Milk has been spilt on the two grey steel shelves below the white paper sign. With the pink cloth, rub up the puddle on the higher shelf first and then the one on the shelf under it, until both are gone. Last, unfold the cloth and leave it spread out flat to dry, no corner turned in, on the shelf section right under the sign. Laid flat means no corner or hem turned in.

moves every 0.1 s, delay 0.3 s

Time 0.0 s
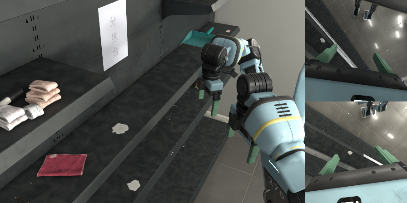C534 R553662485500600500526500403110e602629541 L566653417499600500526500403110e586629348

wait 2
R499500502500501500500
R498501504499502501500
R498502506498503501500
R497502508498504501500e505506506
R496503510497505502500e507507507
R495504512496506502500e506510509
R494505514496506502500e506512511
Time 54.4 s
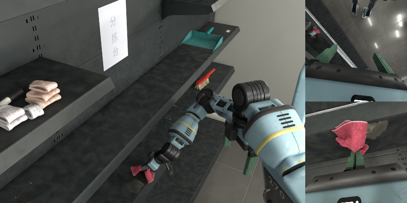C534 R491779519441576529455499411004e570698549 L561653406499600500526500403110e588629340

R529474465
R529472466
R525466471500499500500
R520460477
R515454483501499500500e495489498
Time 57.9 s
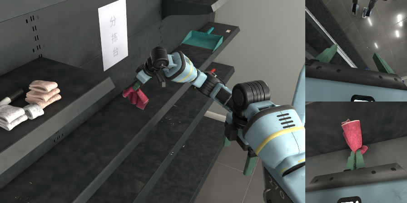C534 R481676541452583528450500413004e567674547 L561653406499600500526500403110e588629340

hold
hold
hold
hold
hold
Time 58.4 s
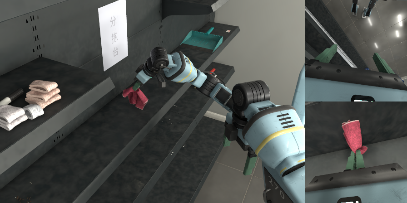C534 R481676541452583528450500413004e567674547 L561653406499600500526500403110e588629340

hold
hold
hold
hold
hold
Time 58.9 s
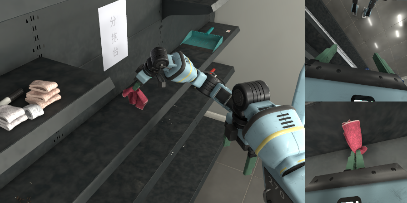C534 R481676541452583528450500413004e567674547 L561653406499600500526500403110e588629340

hold
hold
hold
hold
hold
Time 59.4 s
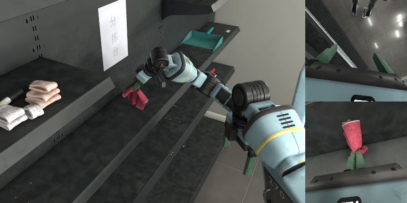C534 R481676541452583528450500413004e567674547 L561653406499600500526500403110e588629340

hold
hold
hold
hold
hold
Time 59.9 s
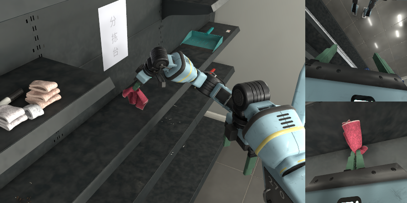C534 R481676541452583528450500413004e567674547 L561653406499600500526500403110e588629340

hold
hold
hold
hold
hold
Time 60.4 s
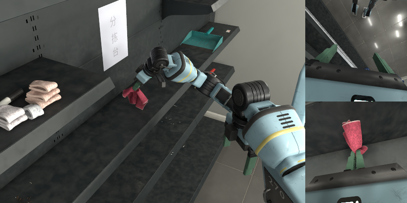C534 R481676541452583528450500413004e567674547 L561653406499600500526500403110e588629340

hold
R495512500499500499500
R490524498499500498500
R485536495499500498500
R482542491499500498500e498507499
